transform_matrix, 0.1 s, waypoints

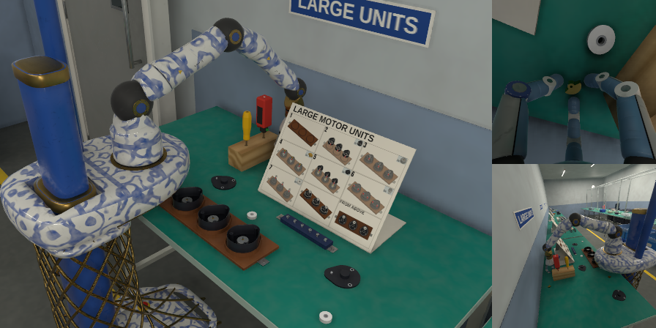R 608 -106 15, -1 0 -100, 12 99 0, 34, tips 0 -25 147, 22 12 147, -21 12 147. Base. Camera -548 -1073 871, 60 62 -51, 72 -69 1
matrix: -0.993 0.120 -0.006 0.608 0.120 0.993 0.004 -0.106 0.006 0.003 -1.000 0.015; gripper: 0.034; thumb: 0.000 -0.025 0.147; index: 0.022 0.012 0.147; middle: -0.021 0.012 0.147
base: 0.000 0.000 0.000

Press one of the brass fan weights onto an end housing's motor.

matrix: -0.993 0.117 -0.007 0.608 0.117 0.993 0.003 -0.106 0.007 0.002 -1.000 0.015; gripper: 0.023; thumb: 0.000 -0.020 0.147; index: 0.017 0.009 0.147; middle: -0.016 0.010 0.147
